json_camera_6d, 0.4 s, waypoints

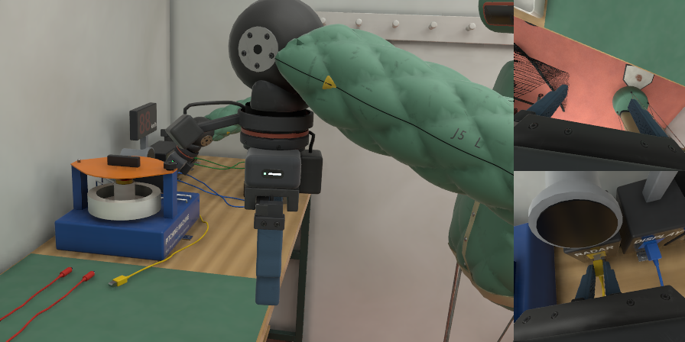R -289 40 1778, -60 74 31, 18 -25 95, 16. L 12 90 582, -3 96 26, 4 -26 96, 110. Base. Camera 572, 3 -96 -26
{"right": {"position": [-0.289, 0.040, 1.778], "rotation": [-0.778, -0.628, -0.023, 0.177, -0.255, 0.951], "gripper": 0.016}, "left": {"position": [0.012, 0.090, 0.582], "rotation": [-0.999, -0.043, 0.032, 0.043, -0.261, 0.964], "gripper": 0.110}, "base": [0.000, 0.000, 0.000]}

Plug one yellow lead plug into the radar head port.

{"right": {"position": [-0.299, 0.038, 1.779], "rotation": [-0.775, -0.631, -0.024, 0.178, -0.256, 0.950], "gripper": 0.000}, "left": {"position": [0.012, 0.090, 0.581], "rotation": [-0.999, -0.044, 0.032, 0.042, -0.261, 0.964], "gripper": 0.110}, "base": [0.000, 0.000, 0.000]}
